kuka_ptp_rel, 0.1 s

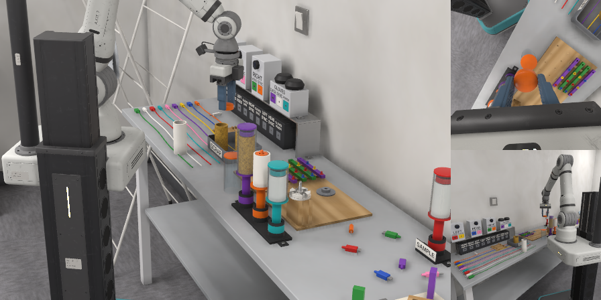R joints 91 6 123 1 51 20, 58 -389 271, 1 0 -100, 94 -35 1, 39. Torso joints 518. Base. Camera -1940 -694 919, 92 14 -36, 15 -99 0

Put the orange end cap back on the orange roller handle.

PTP_REL {A1 2.21, A2 1.53, A3 -2.74, A4 -0.02, A5 1.20, A6 -2.20}
GRIP(26.9)
